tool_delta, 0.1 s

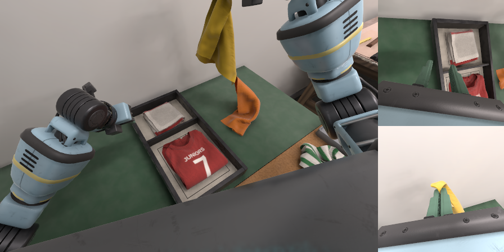R 101 136 564, -41 34 85, 90 1 44, 2. L -209 442 359, 6 85 53, 95 -20 22, 36. Base. Head -15 52. Camera 1399, 0 79 61, 100 0 0

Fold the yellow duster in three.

R513490489502502500498 L500500500
